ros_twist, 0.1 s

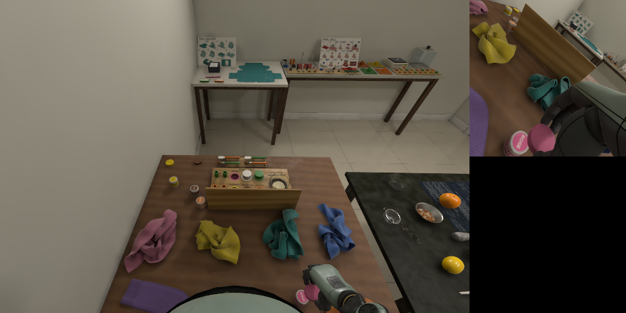R 287 -256 115, 0 0 -100, 99 17 0, 39, tips 19 26 148, 30 86 150, 8 83 150, -13 52 67. Base. Head 0 44. Camera 112 0 889, 72 0 -70, 0 -100 0

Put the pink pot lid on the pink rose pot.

twist: {linear: {x: 0.000, y: 0.040, z: -0.070}, angular: {x: 0.00, y: 0.00, z: 0.00}}
gripper: {position: 0.025}
thumb: {thumb_x: 0.000, thumb_y: 0.000, thumb_z: 0.000}
index: {index_x: 0.000, index_y: 0.000, index_z: 0.000}
middle: {middle_x: 0.000, middle_y: 0.000, middle_z: 0.000}
ring: {ring_x: 0.000, ring_y: 0.000, ring_z: 0.000}
cmd_vel: {linear: {x: 0.000, y: 0.000}, angular: {z: 0.00}}
head: {pan: 0.00, tilt: 0.00}
